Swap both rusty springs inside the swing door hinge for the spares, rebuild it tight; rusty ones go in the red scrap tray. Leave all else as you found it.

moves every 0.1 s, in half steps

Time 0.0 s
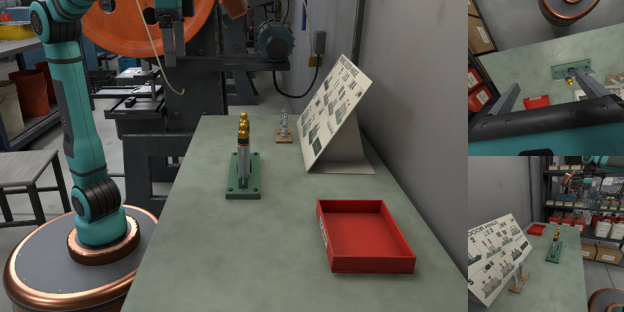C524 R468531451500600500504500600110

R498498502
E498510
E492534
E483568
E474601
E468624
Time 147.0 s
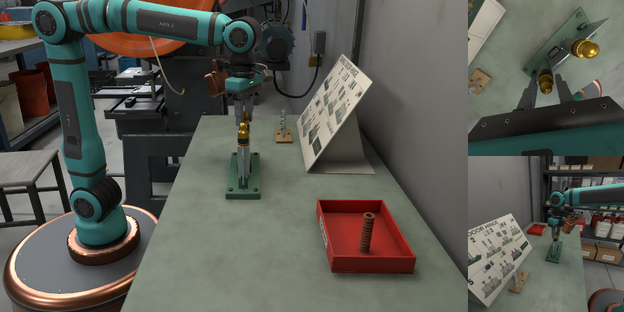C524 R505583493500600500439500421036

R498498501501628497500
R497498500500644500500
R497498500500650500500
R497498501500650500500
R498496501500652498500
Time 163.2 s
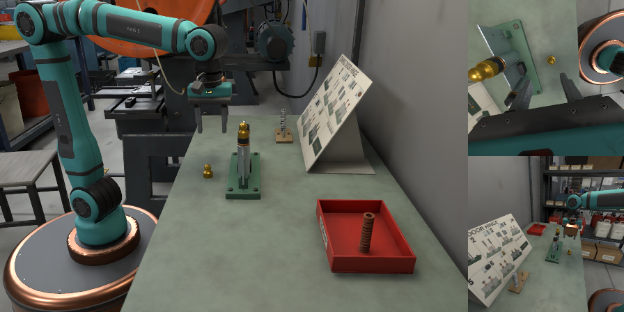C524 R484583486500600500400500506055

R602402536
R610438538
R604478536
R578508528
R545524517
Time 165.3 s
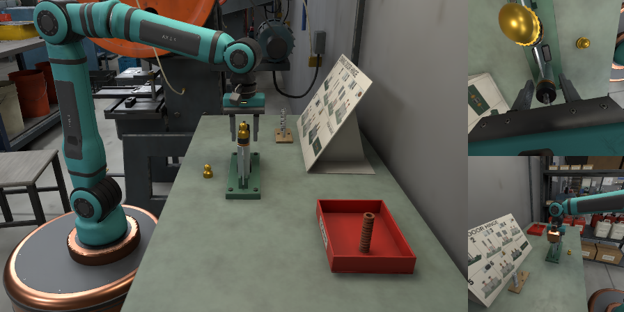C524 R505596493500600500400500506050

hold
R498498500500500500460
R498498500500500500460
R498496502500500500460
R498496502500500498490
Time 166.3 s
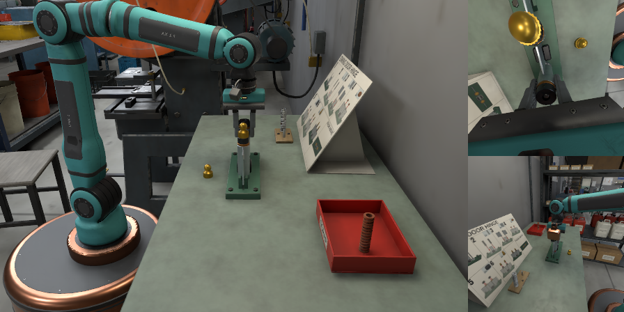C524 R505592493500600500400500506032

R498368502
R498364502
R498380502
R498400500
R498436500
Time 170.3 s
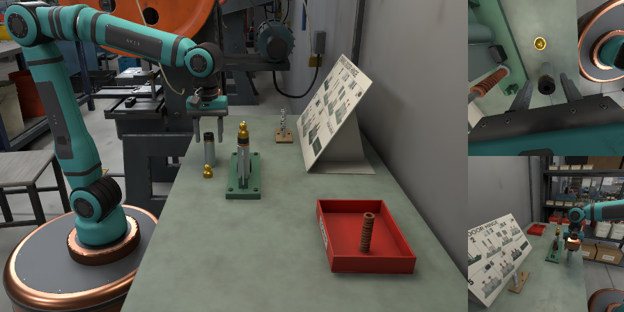C524 R479597500500600500400500506055

R553388485
R583396477
R604410470
R610426468
R598454470
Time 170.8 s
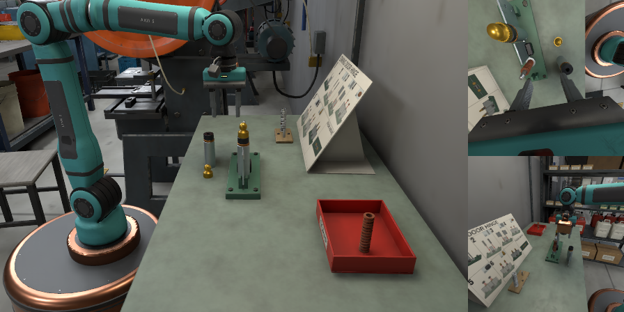C524 R495577496500600500400500506055

R577482477
R547504487
R522514495
hold
R500506500
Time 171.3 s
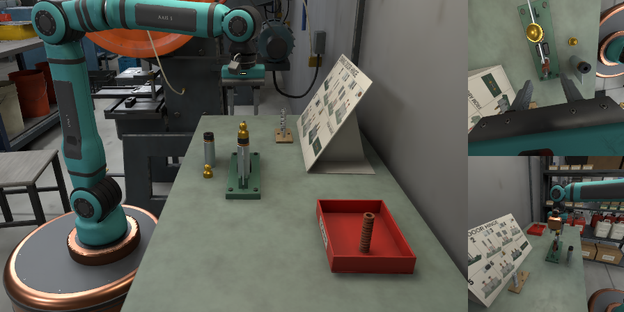C524 R505577493500600500400500506055

hold
hold
hold
R498520500500500500484
R498542500
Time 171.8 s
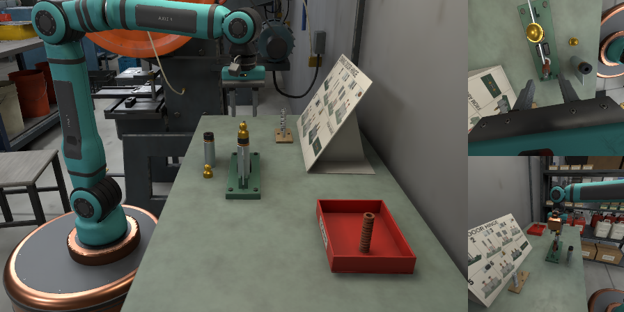C524 R505578493500600500400500506039

R498574500
R498590500
R498588502
R498572502
R498550502
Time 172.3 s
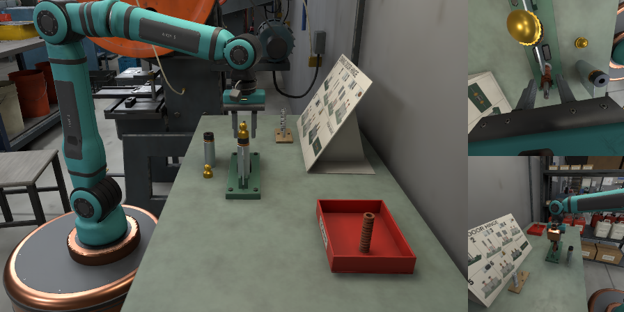C524 R505594493500600500400500506039

R498532500
hold
hold
hold
R498498502500500498461
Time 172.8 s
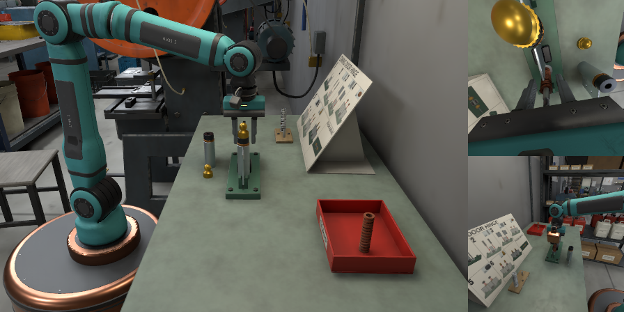C524 R505597493500600500400500506039

hold
hold
hold
R498494500
R498474500
R498448500
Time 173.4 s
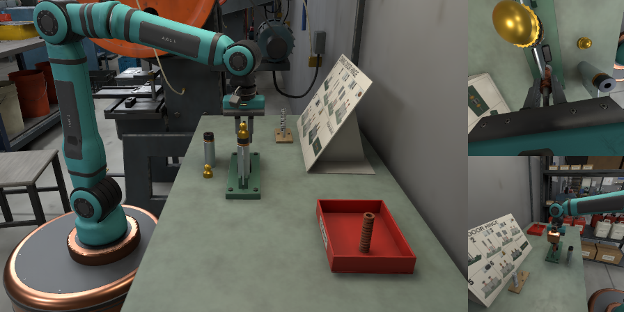C524 R505596493501600500400501506020

R498414502
R498388502
R498374502
R498370502
R498384500
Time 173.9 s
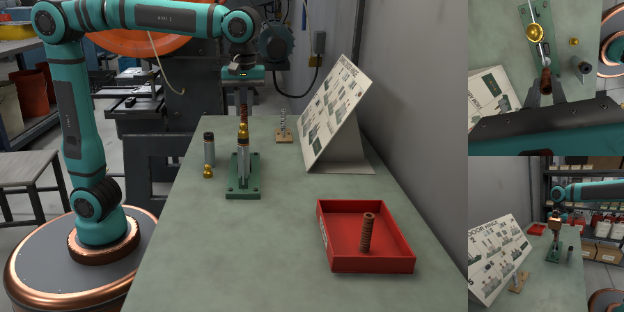C524 R505577493501600500400501506020

R498404500
R498438500
R498466500
hold
hold
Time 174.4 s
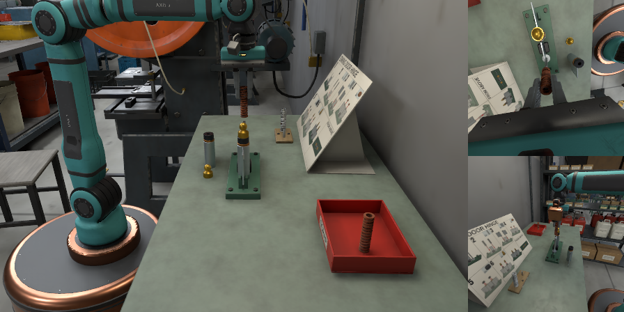C524 R505564493501600500400501506020

hold
R515494479
R531494454
R556500423
R570512400
R579520385498500500500
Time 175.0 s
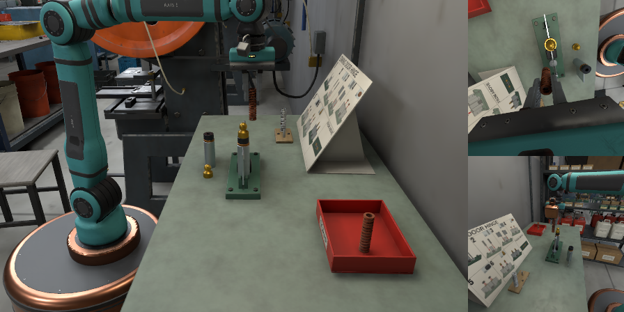C524 R512565483501600501400501506020

R583526379
R583530379498500500500
R583532381
R583534379
R583536381
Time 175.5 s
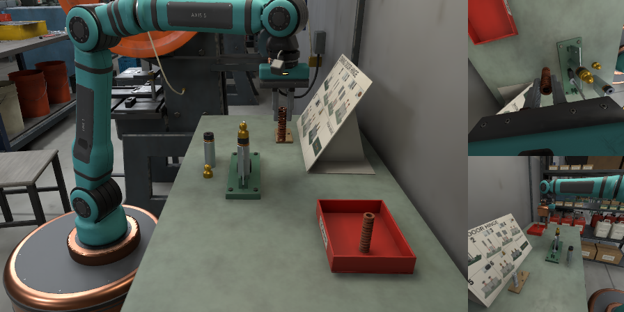C524 R529571459500600500400500506020

R583538381
R583538383
R583538381
R583540383
R581544383
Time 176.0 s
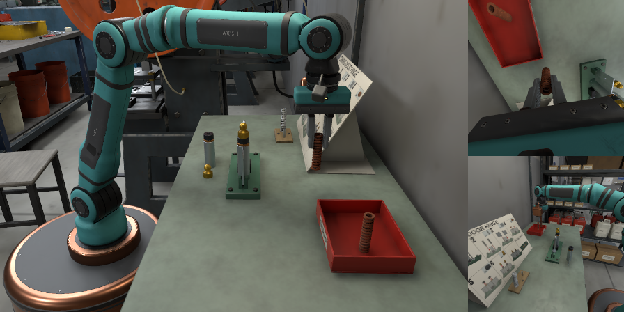C524 R545579435500600500400500506020

R580546387
R570544400
R557540417
R539530446
R522522467
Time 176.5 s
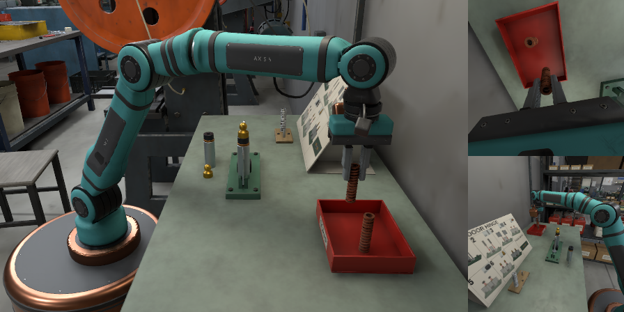C524 R559588416500600500400500506020

R509512485
hold
R500500500
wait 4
R498494502
hold
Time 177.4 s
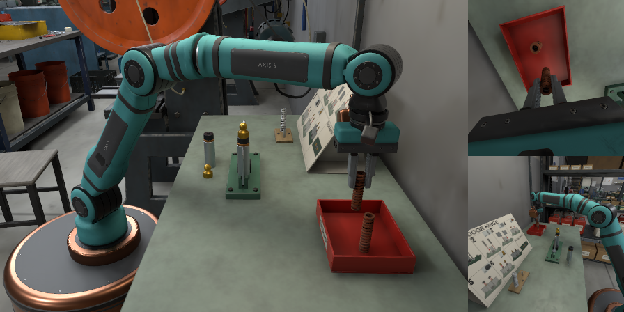C524 R561590414500600500400500506020

hold
hold
R491520511
R485546517
R483568517
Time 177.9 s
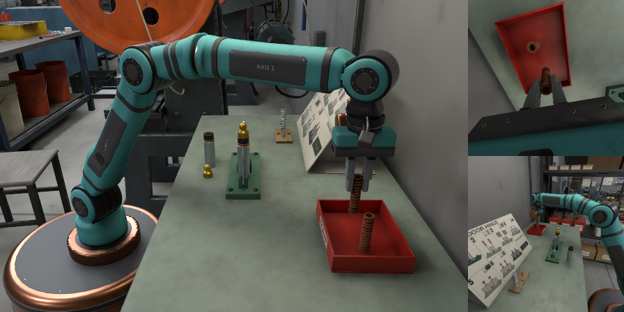C524 R560594415500600500400500506020

R489574511
R494564504
R498546502
R498524502
hold
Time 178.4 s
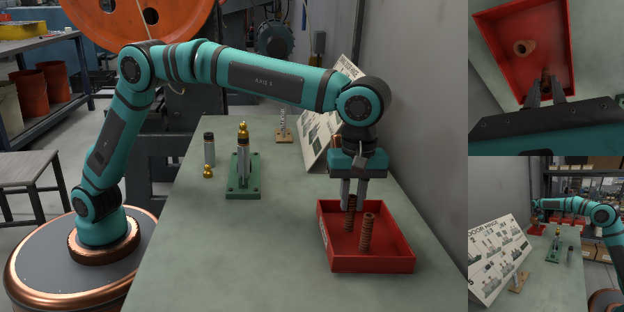C524 R559605416500600500400500506020

hold
hold
R498496502500500500535
hold
hold
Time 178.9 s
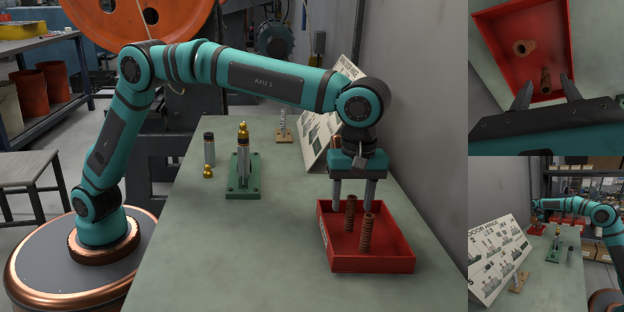C524 R559605416500600500400500506055

hold
R498492502
R498470502
R498444504
R497426518
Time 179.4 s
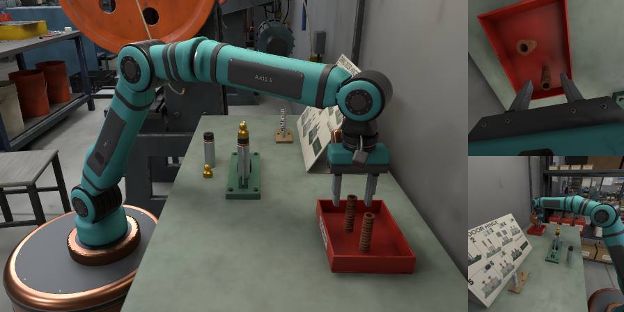C524 R559600416500600500400500506055

R494422538
R490432573
R484444605
R484458629
R482466641
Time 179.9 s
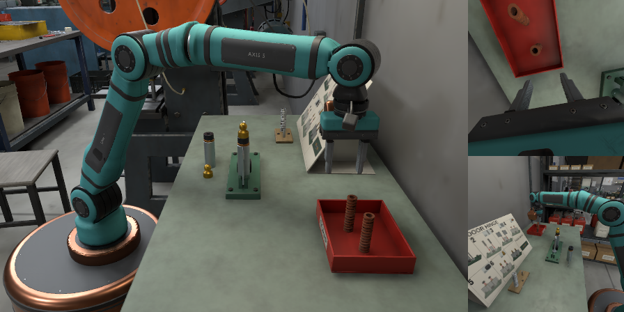C524 R557590430500600500400500506055

R480474645
R480480645
R480482645
R480484645
R481486645
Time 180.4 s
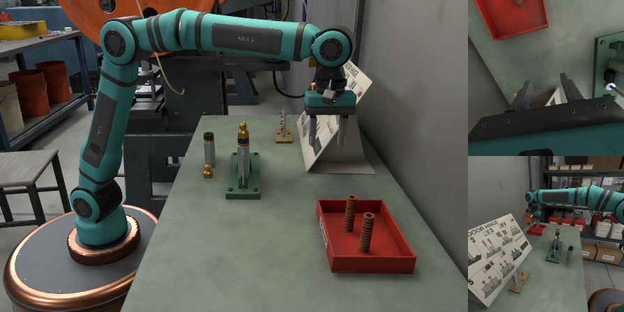C524 R554586461500600499400500506055

R481488647
R481488647
R481490647
R479490648
R480492645
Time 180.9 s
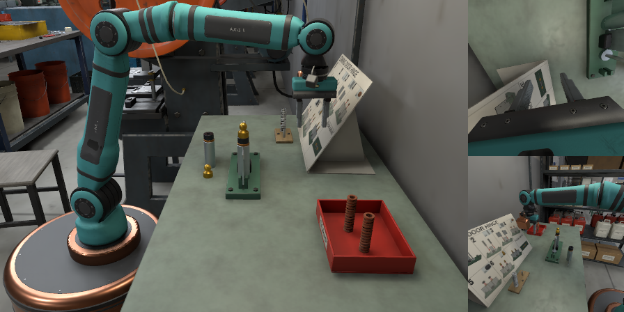C524 R550584490500600499400500506055

R480492645
R481494645
R481494647
R481496647
R481496647
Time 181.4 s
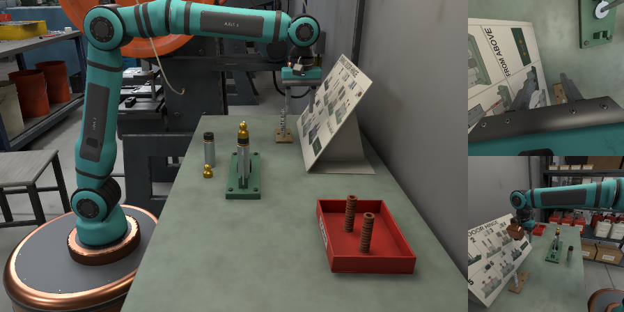C524 R547583519500600499400500506055

R481500645
R481502645
R481502645
R480504645
R480508639
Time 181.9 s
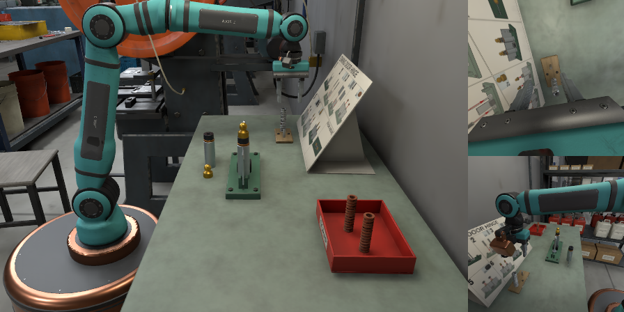C524 R543584547500600499400500506055

R483512621
R486516597
R492520563
R494520532
R497516510
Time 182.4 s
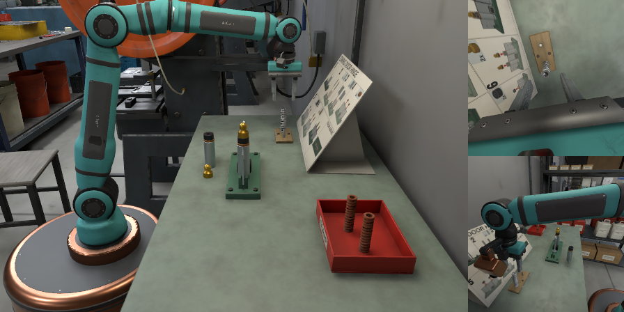C524 R541588563500600499400500506055

hold
hold
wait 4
R498498496
hold
hold
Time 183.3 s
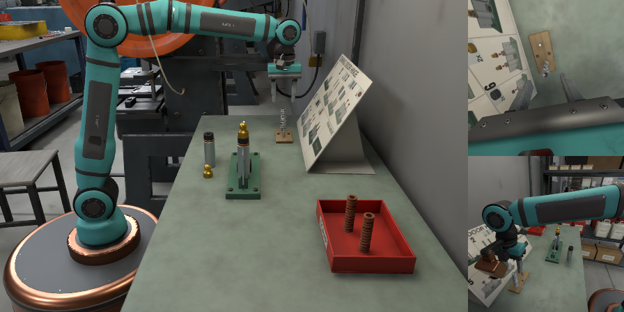C524 R541589563500600500400500506055

hold
hold
R500522498500500500484
R500546498
R500566498
R500568498
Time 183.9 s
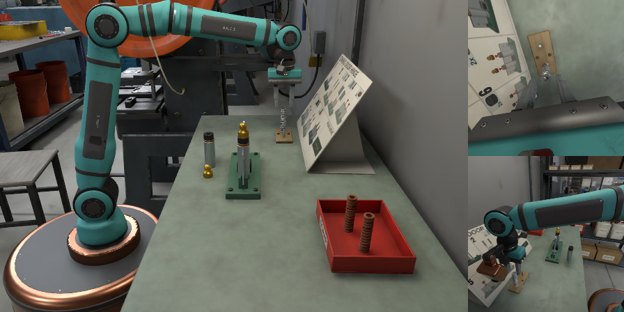C524 R542595563500600500400500506039

R498554498
R498538498
R498520500
hold
hold
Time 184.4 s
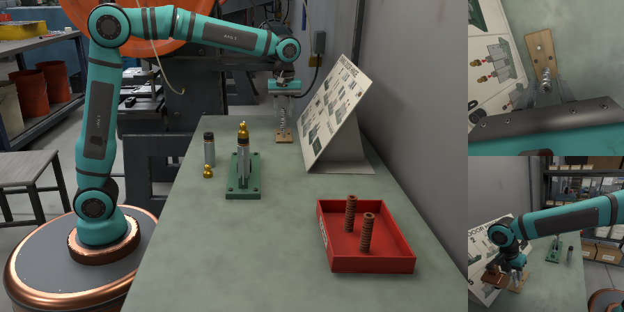C524 R542603563500600500400500506039

hold
R498498498500500500461
hold
hold
hold
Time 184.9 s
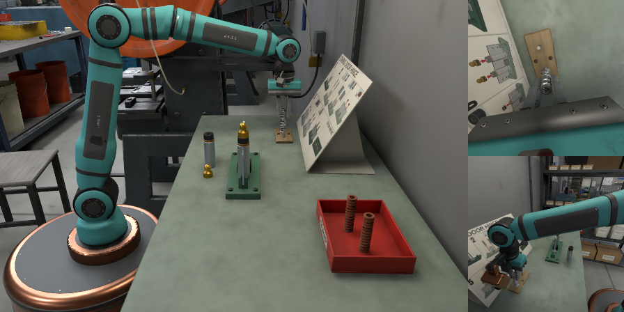C524 R541603563500600500400500506020

R498486498
R498464500
R498442500
R498428500
R498436498
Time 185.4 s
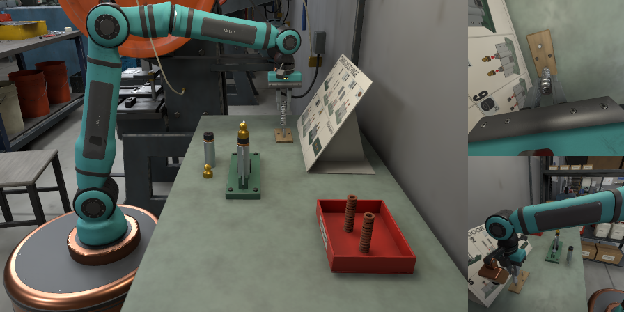C524 R541595563500600500400500506020

R498458498
hold
hold
hold
R491476486
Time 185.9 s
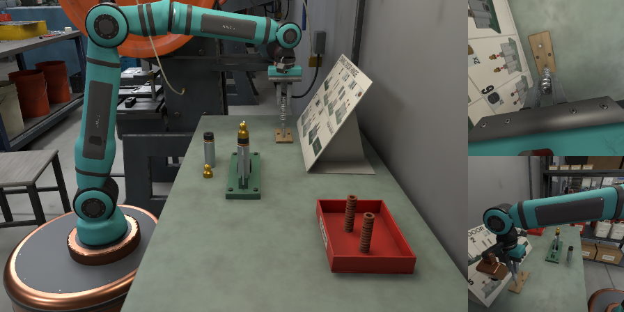C524 R541591563500600500400500506020

R482456469
R466438438
R451432409
R439434387
R433436378
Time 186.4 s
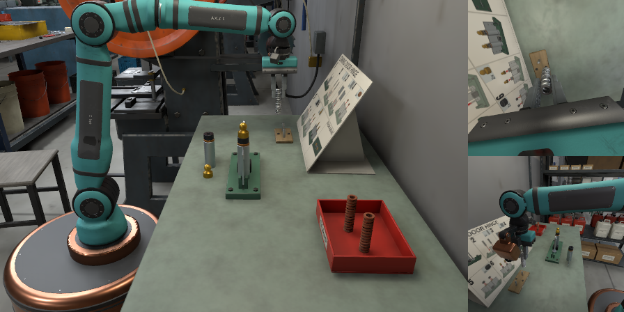C524 R534580548500600500400500506020

R431440374
R430444372
R431448372
R430450370
R430452370
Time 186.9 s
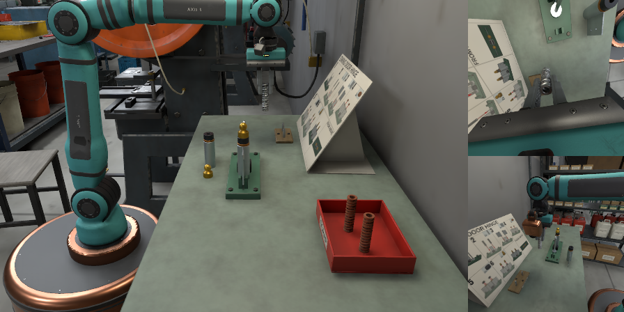C524 R521570523500600500400500506020

R428454370
R428458368
R428466370
R437478383
R448494405
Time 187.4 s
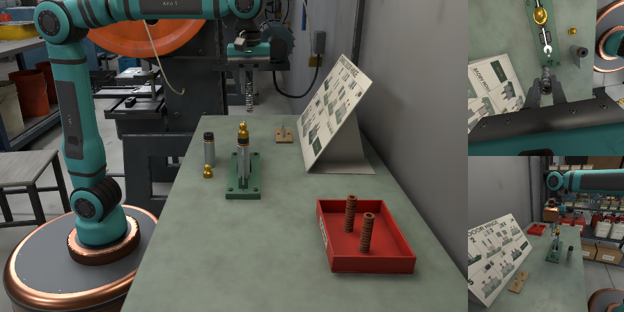C524 R509564500500600501400500506020

R466510440
R482518469
R491516490
hold
hold
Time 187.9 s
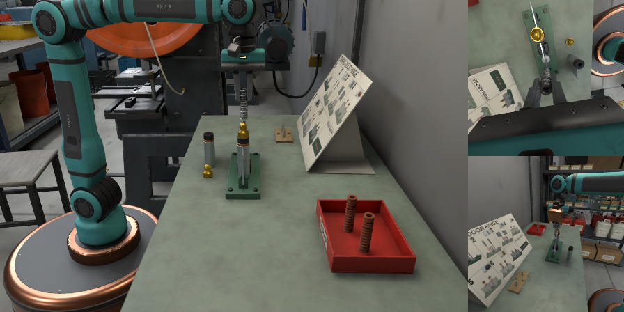C524 R505566493500600500400500506020

R498498500
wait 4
R498498504
hold
hold
hold
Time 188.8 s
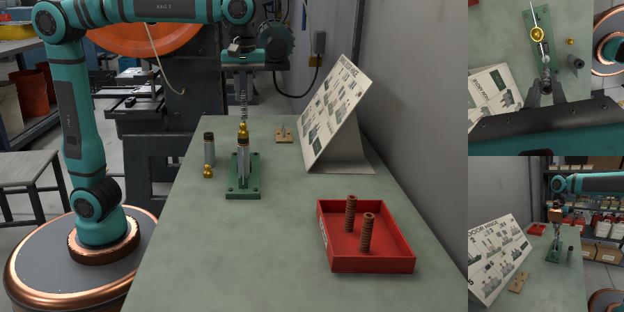C524 R505566493500600500400500506020

hold
R498500500
R498504500
R498508500
R498510500
R498510502
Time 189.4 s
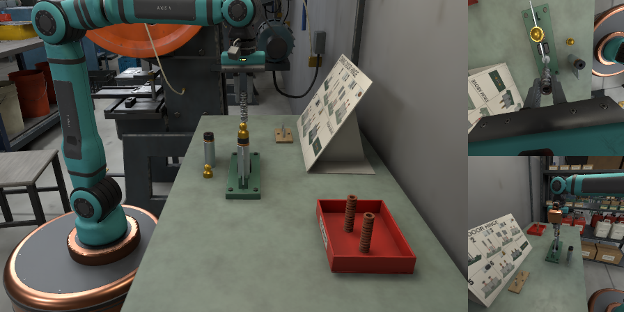C524 R505568493500600500400500506020

R498510502
R498510502
R498510500
R498510500
R498510500
